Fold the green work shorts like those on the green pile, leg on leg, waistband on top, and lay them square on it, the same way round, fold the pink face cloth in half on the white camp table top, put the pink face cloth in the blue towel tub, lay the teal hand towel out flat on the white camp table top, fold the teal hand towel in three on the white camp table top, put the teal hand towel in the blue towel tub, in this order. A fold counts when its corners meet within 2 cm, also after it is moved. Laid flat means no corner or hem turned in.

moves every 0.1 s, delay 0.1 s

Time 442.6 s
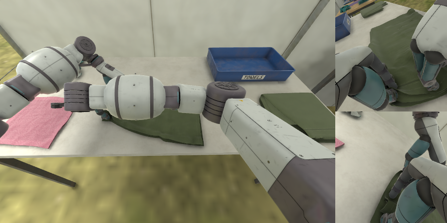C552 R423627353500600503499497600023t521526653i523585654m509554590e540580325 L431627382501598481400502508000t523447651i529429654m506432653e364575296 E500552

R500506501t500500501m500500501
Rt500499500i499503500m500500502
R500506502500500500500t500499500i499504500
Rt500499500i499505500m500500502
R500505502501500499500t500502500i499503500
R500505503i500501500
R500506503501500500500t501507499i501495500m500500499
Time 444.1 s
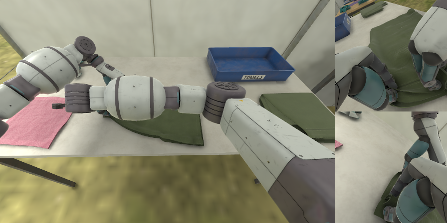C552 R423628354500600506499494600004t522541651i524575653m509554585e540580325 L431627382501598481400502508000t523447651i529429654m506432653e364575296 E500552

R500505501501500499500t500493502i499507502m500500507
R500505501502500499500t500492502i499508502m499501505
R500506502t499493502m499501504
R500506502502500500500i499504501m500500503
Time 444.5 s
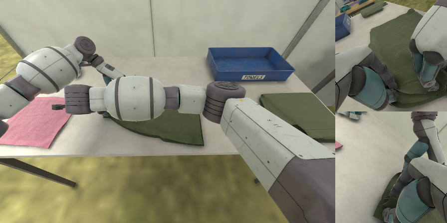C552 R423627354500600508499492600010t522537652i523582655m509554590e540580325 L431627382501598481400502508000t523447651i529429654m506432653e364575296 E500552

R500506502i499501500m500500502
R500506502502500499500m500500502
R500506502502500499500i500499500
Rt500495501
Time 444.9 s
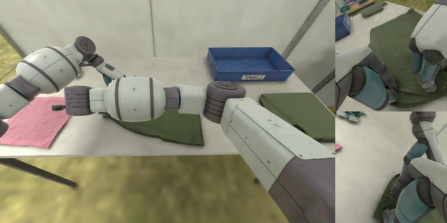C552 R423627355499599510499490599013t521535653i523583655m509554592e540580325 L431627382501598481400502508000t523447651i529429654m506432653e364575296 E500552

Ri500499500
Ri500499500
hold
Rt500498501i500499500
R501506502t501504500i501494499m500500499
Rt501511498i502488497m500499496
R500506503500500500500t502518495i503481494
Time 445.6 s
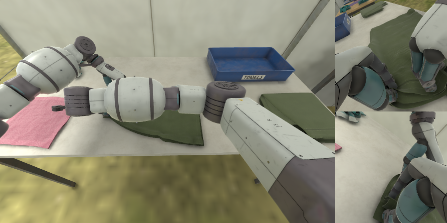C552 R423627355500599511499489599013t521535653i523581655m508554593e540580325 L431627382501598481400502508000t523447651i529429654m506432653e364575296 E500552

R500505504t502519494i503482494m500500496
R500504503499500499500t502512496i502489496m500500496
R500504503t502514495i502487495m500500496
Rt501515495i502486495m500500496
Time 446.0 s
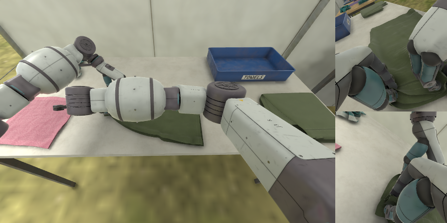C552 R423628356500600510499490599000t522545651i525570652m508554588e540580325 L431627382501598481400502508000t523447651i529429654m506432653e364575296 E500552

R500504502m500500496
Rt502513496i502487496m500500496
Rt502512497i502489497m500500496
Rt501510498i501491498
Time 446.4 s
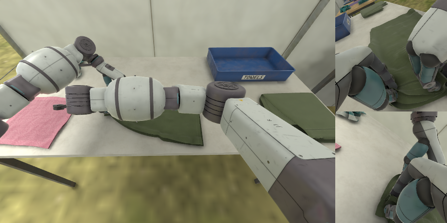C552 R423628356500600510499490600000t522545651i525570652m509554583e540580325 L431627382501598481400502508000t523447651i529429654m506432653e364575296 E500552

Rt501508498i501493498m500501497
R500505502t501509498i501492498
R500506502500500500500t501508498m500502498
Rt501514496i502487496m500501500
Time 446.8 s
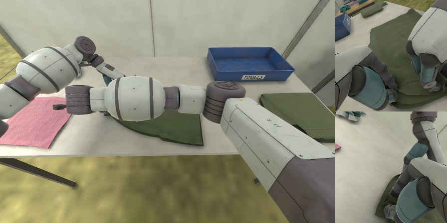C552 R423627356500600510499490599000t522545652i525570653m509555579e540580325 L431627382501598481400502508000t523447651i529429654m506432653e364575296 E500552

Rt502516495i503485495
R500505502501500499500t502520493i503482493
Rt502521493i503481492
R500506502501500500500i503481492
